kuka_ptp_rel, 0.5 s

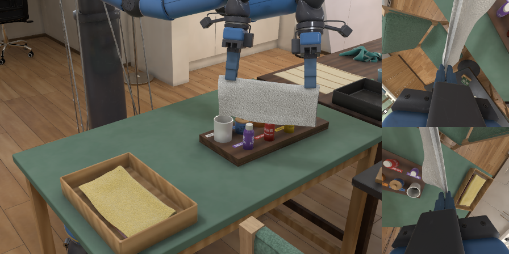R joints -35 64 42 -16 -104 -15, 662 113 1047, 18 -21 -96, 68 -68 27, 5. L joints 8 61 47 14 -87 -139, 806 258 1044, 37 -20 -91, -65 64 -41, 7. Torso joints 667. Base. Camera 1576 -506 1458, -78 42 -46, 48 88 -1

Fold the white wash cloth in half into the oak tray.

R: PTP_REL {A1 -0.04, A2 0.07, A3 -0.15, A4 -0.02, A5 0.06, A6 0.05}
R: GRIP(5.0)
L: GRIP(6.0)
SET_base({forward 0.0, left 0.0, turn_left -17.50})
